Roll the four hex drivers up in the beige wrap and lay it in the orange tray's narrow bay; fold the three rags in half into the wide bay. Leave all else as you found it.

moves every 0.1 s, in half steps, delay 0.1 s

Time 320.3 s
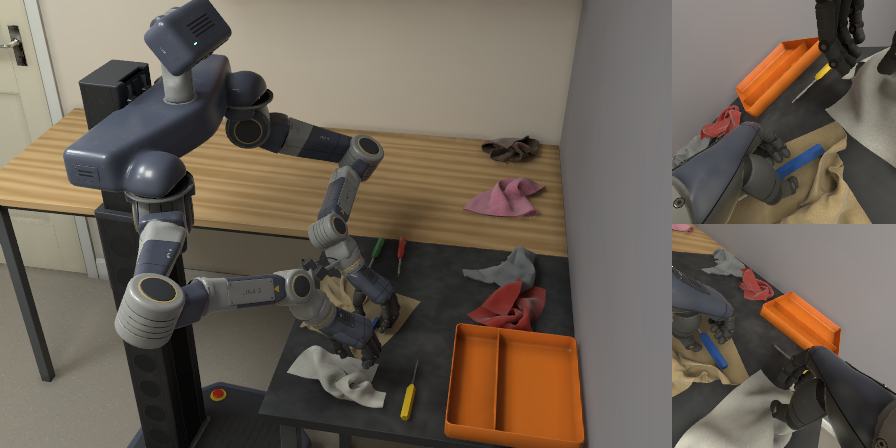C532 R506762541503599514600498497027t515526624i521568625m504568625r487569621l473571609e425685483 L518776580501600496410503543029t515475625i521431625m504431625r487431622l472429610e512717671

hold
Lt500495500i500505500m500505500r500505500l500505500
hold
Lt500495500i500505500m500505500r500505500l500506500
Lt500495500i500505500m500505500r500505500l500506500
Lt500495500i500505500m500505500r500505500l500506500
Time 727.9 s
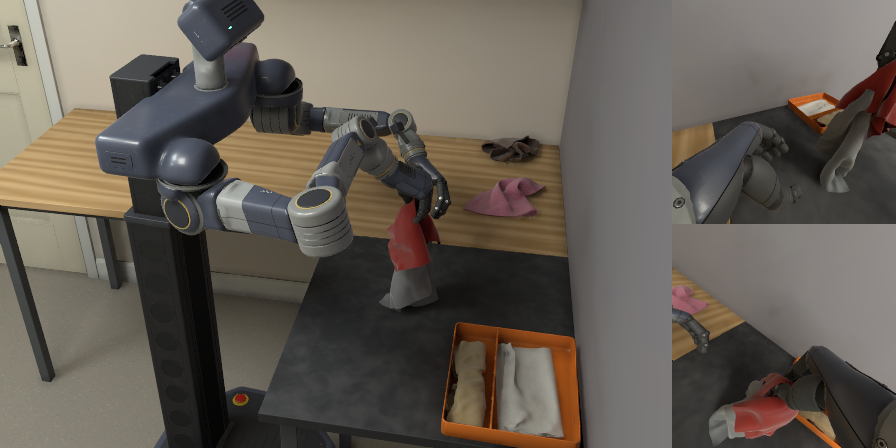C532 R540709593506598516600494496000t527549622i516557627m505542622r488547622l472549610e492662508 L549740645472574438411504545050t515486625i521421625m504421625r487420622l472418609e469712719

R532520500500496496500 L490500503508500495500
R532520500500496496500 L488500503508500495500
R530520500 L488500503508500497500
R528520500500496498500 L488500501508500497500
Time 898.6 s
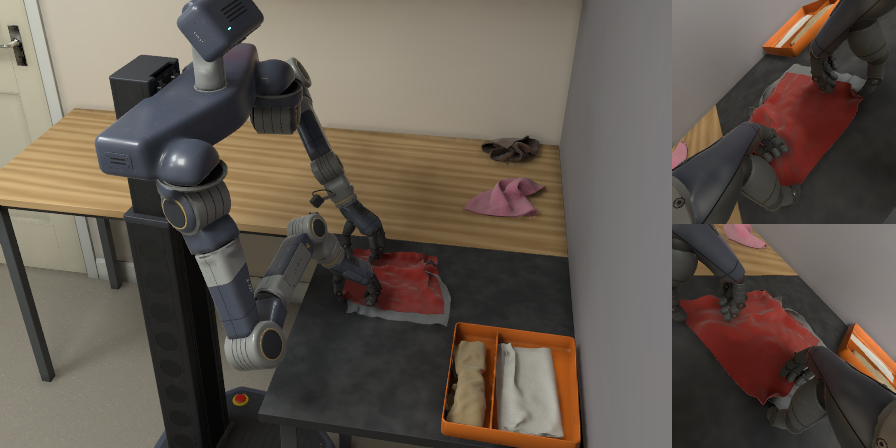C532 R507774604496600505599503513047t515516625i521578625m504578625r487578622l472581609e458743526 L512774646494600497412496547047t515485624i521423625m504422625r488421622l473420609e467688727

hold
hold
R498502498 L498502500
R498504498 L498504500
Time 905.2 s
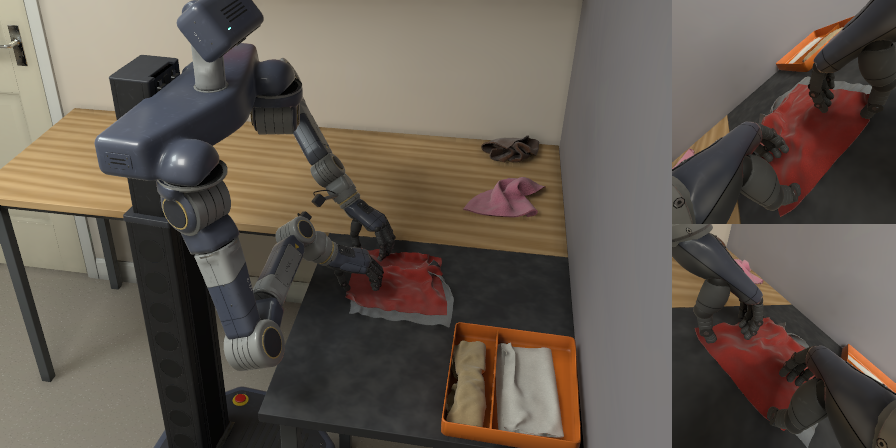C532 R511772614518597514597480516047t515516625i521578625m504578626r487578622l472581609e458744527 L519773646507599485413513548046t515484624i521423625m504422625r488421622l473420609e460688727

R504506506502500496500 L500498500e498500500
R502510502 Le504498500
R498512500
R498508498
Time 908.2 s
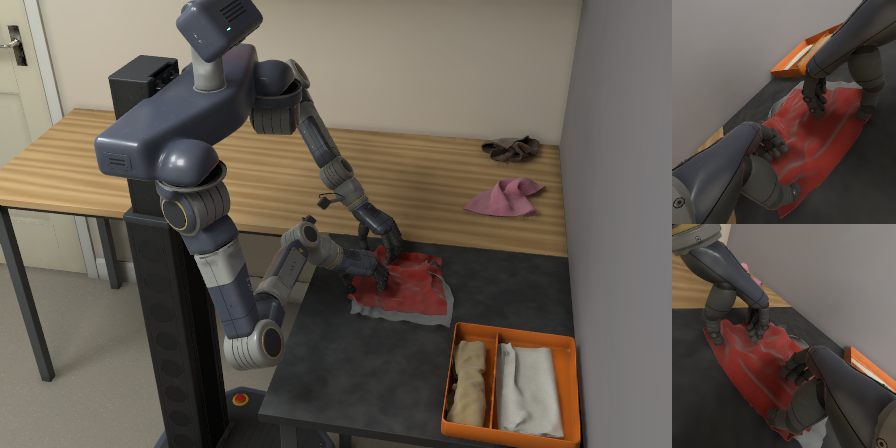C532 R515774615519597516596478516048t515515625i521578625m504578626r487578622l472581609e458744528 L524775645510598485419517556046t515484625i521423625m504422625r488421622l473420609e466689727

hold
R500496498t498501499 L500498500
R500488498 L500490500
R500482500t500500499 L500486500498500498500
R498482498t501499500 L498488500t500501500
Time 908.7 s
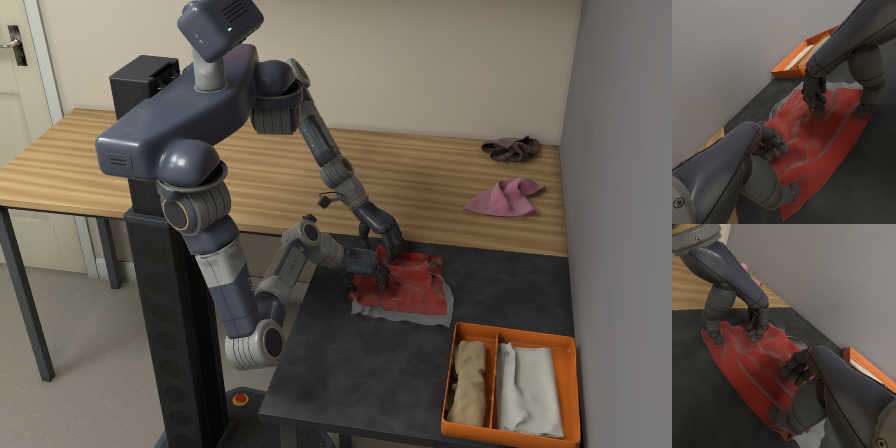C532 R515773615520597515596478516046t513517624i521578625m504578626r487578622l472581609e458744528 L524774645510598485419517556046t514483625i521423625m504422625r488421622l473420609e466688727

R496486496500500500500 L498490498500500500500t501501500
R499488492498500502500t501500501 L500492496502500502500
R501490488496502506500 L502494494504498502500
R503492484495502508500 L504496494504498502500
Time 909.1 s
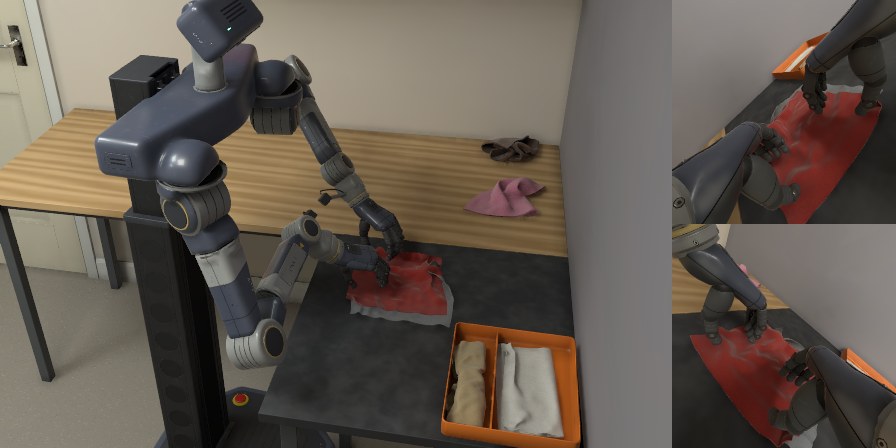C532 R515770614519597514597479516047t514516624i521578625m504578626r487578622l472581609e459744528 L524772645510598485419516556047t515484625i521423625m504422625r488421622l473420609e467686727

R504492480495502508500e515492493 L504496494506498504500
R502492476495502510500 L506496494506496504500e536490497
R500494476495502510500 L507496492506496504500
R500496478495502508500 L507498492506498504500
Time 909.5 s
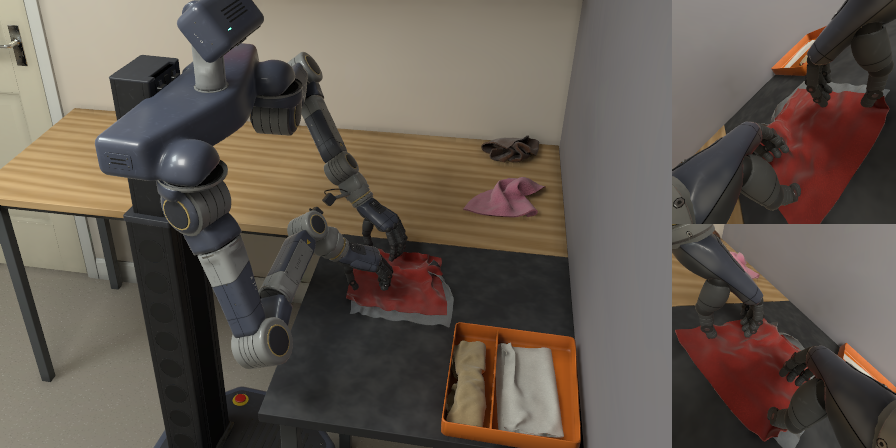C532 R516768609512599510598487515047t515516625i521578625m504578626r487578622l472581609e461743527 L526771644507599489417512554047t515484625i521423625m504422625r488421622l473420609e474684727

R502498480496502506500 L506500494504498504500
R502502480496502506500 L504500496504496504500
R500506480496502506500 L504500496504496504500
R500508480496502506500 L504502494
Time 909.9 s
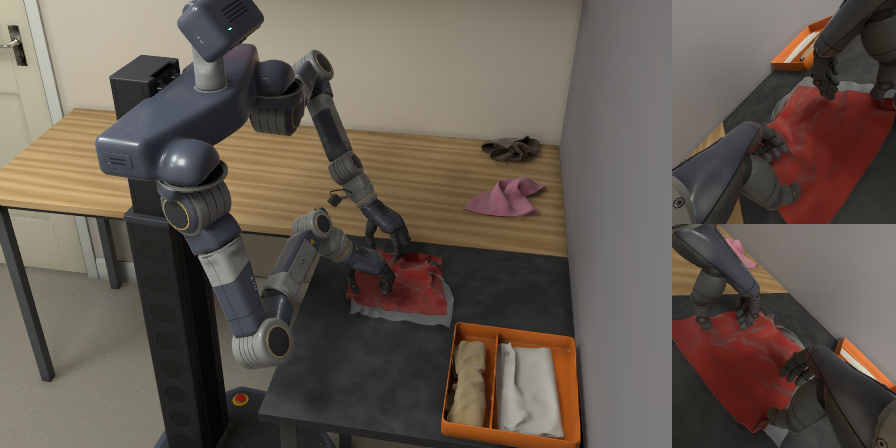C532 R516769605507600507599492514047t515516625i521578625m504578626r487578622l472581609e462742526 L527771643503600492415507553047t515484625i521423625m504422625r488421622l473420609e481682725

R500510480 L506504494504498502500
R500512480498502504500 L504506494504496502500
R497508488
hold
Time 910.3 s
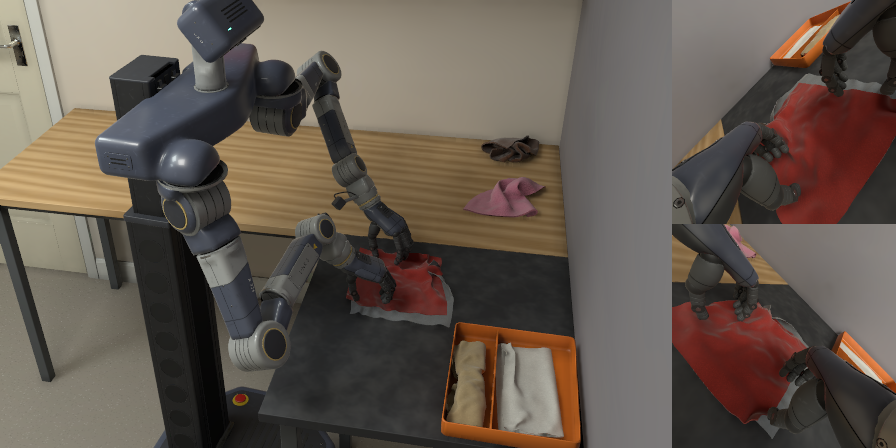C532 R516771601504600505599496513047t515516625i521578625m504578626r487578622l472581609e460742524 L529773642501600494414504551047t515484625i521423625m504422625r488421622l473420609e486683724

hold
hold
R500504500 L498502498
R500508502 L496504496502500500500
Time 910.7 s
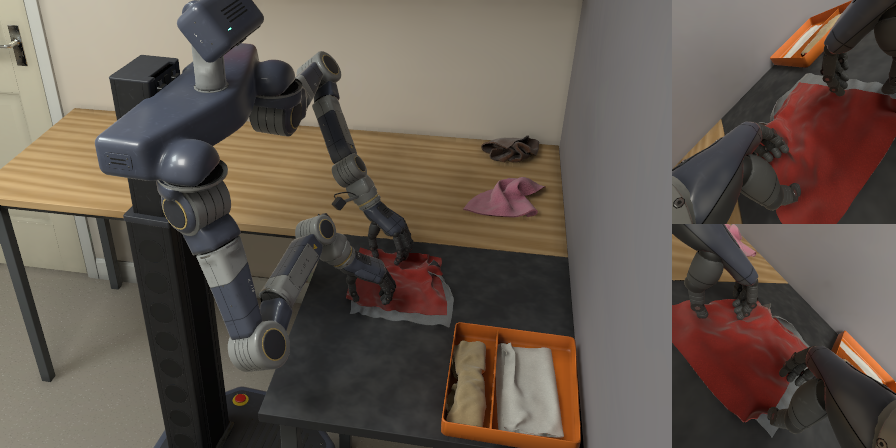C532 R516771601504600505599496513047t515516625i521578625m504578626r487578622l472581609e460742524 L529773642501600494414504551047t515484625i521423625m504422625r488421622l473420609e486683724

R498510502 L496506496
R498510502 L496506496
R498508502498500500500 L496504498
R498508500 L498504498
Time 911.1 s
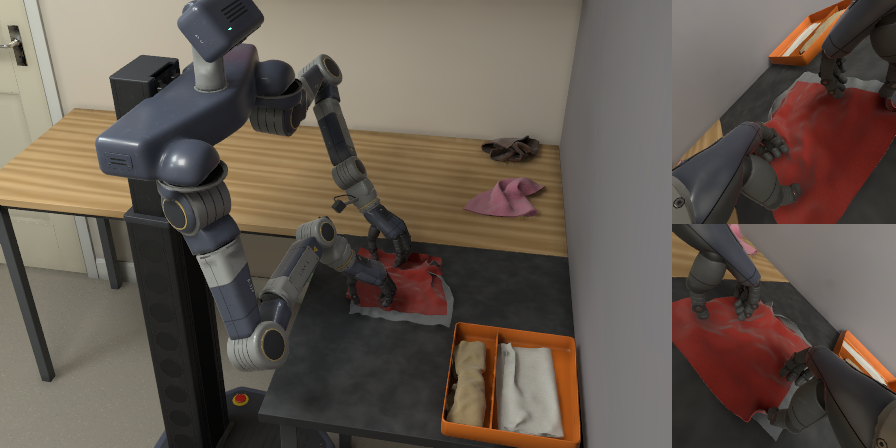C532 R517774602504600504599496513047t515516625i521578625m504578626r487578622l472581609e460742524 L529774642501600495414504551047t515484625i521423625m504422625r488421622l473420609e487685724

R500508500 L498506500
R500508498 L498506500
R498506498 L498506498
R498506500 L498504498
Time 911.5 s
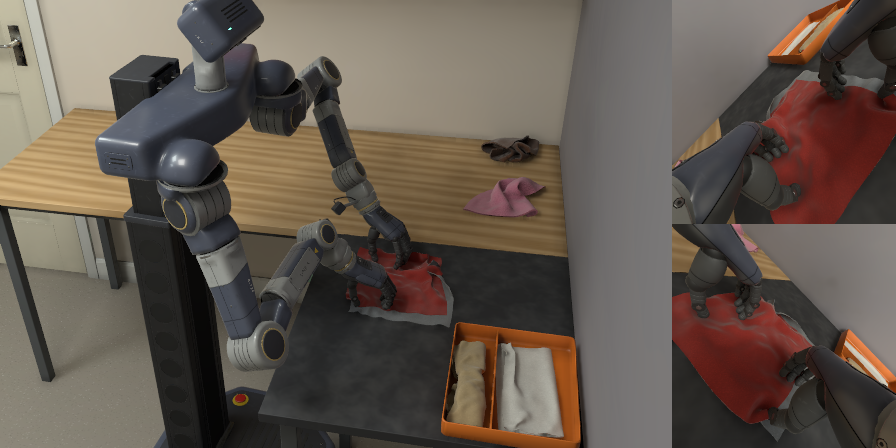C532 R517775602503600503599496513047t515516625i521578625m504578626r487578622l472581609e460742525 L529775642501600495414504551047t515484625i521423625m504422625r488421622l473420609e486686724

R498504500 L498504500
hold
hold
hold
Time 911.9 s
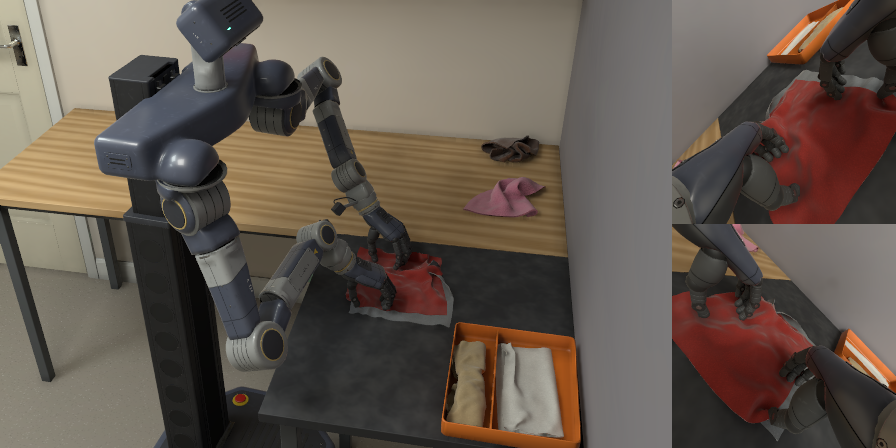C532 R517776602503600504599496513046t514516625i521578625m504578626r487578622l472581609e459742525 L528776641501600495414503551047t514484624i521423625m504422625r488421622l473420609e487686723

R498504500500500502500t501499500 L500504500502500502500
R498504500498500506500 L500504500504500502500
Lt501500500
hold
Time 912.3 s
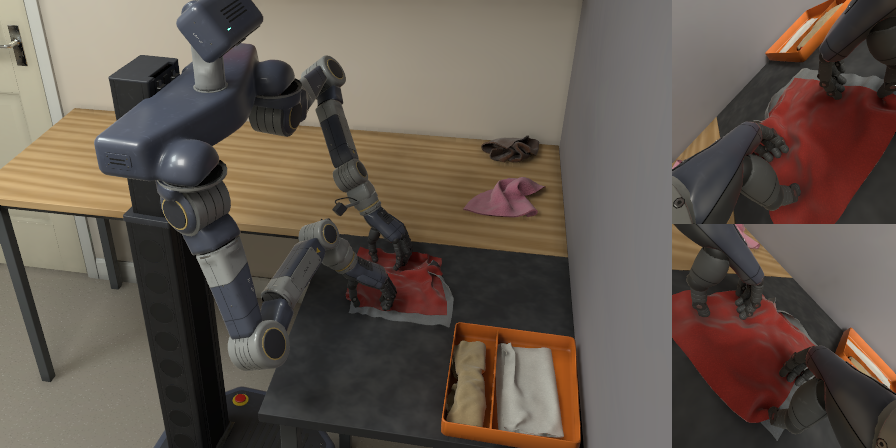C532 R517776602501600503599499513046t515516625i521578625m504578625r487578622l472581609e460742525 L528776641499600497414501551047t515484624i521423625m504422625r488421622l473420609e489685723

Rt501499499
Lt501499500
Rt501504500i500496500m500496500r500495499l500494500 Lt501496500i500504500m500504500r500505500l500505500
Rt500504501i500495500m500495500 Lt500495500i500505500
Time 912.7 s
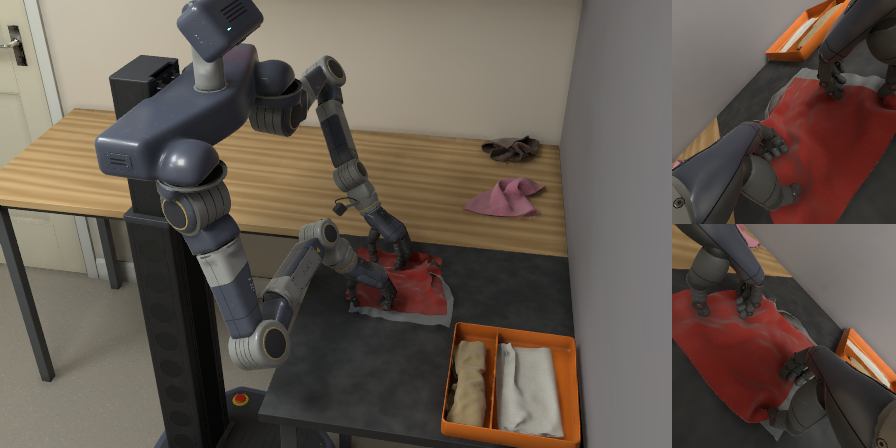C532 R517776602501600503599499513047t515516624i521578625m504578625r487578622l472580609e460742525 L528776642499600497414501551046t515484624i521423625m504423625r488422622l473420609e489685723

Ri500495500m500495500r500495500l500494500 L498502500500500500500i500505500m500504500r500506500l500505500
Rt499504500i500495500m500495500r500496500l500494500 Lt500496500i500505500m500504500r500506500l500505500
Rt500505500i500495500m500495500r500495500l500494500 Lt500496500i500505500m500504500r500506500l500505500
Ri500495500m500495500r500495500l500495500 Lt500496500i500505500m500504500r500506500l500505500
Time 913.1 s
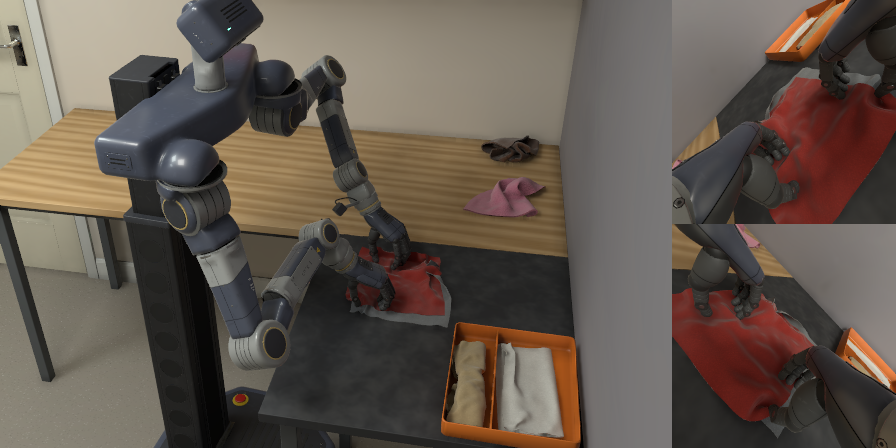C532 R516776602501600503599499513036t515520625i521571625m504571625r487571621l472572609e460742525 L528776642499600497414501551036t515480624i521429625m504428625r488430622l473427609e490685723

Rt500505500i500495500m500495500r500495500l500495500 Lt500495500i500505500m500504500r500506500l500505500
Rt500505500i500495500m500495500r500495500l500495500 Lt500495500i500505500m500504500r500506500l500505500
Rt500505500i500494500m500495500r500495500l500495500 Lt500495500i500505500m500504500r500506500l500505500
Rt500505500i500494500m500495500r500495500l501495500 Lt500495500i500505500m500504500r500506500l500505500
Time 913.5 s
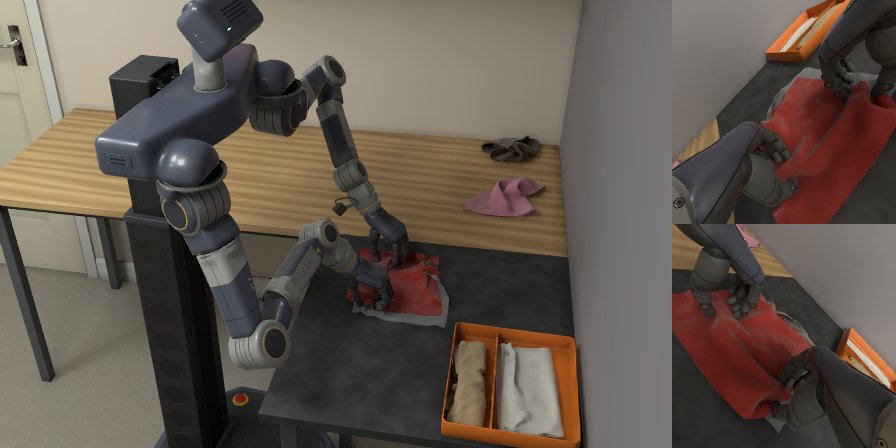C532 R516776602501600503599499513025t515525625i521565626m504565625r487564621l472565609e460742525 L528776642499600497414501551027t515476625i521435626m504433625r488437622l473434609e490685723

Rt500506500i500494500m500495500r500495500l501495500 Lt500494500i500506500m500504501r500506500l500505500
Rt500506500i500494500m500495500r500495500l500495500 Lt501494500i500506500m500504501r500506500l500505500
Rt500506499i500494499m500495500r500495500l500496500 Lt501494500i500506500m500505500r500506499l500505500
Rt500506499i500493499m500495500r500495500l500496500 Lt500494500i500507500m499506500r500506499l500505500
